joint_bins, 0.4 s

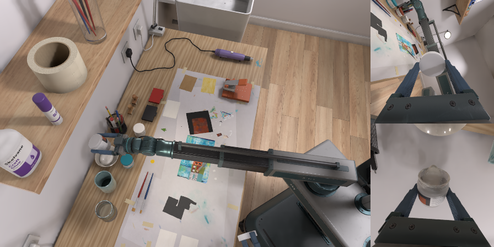R joints 38 169 169 -1 -10 1, 816 -773 171, 77 -61 -18, 62 78 1, 66. L joints -9 59 43 90 -96 165, 486 -140 216, -26 -97 0, -25 7 97, 66. Torso joints 486. Camera 741 -158 1252, -25 -41 -88, -87 50 1

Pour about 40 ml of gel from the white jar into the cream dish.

128 130 130 129 138 127 179 128 128 128 128 128 128 177 128
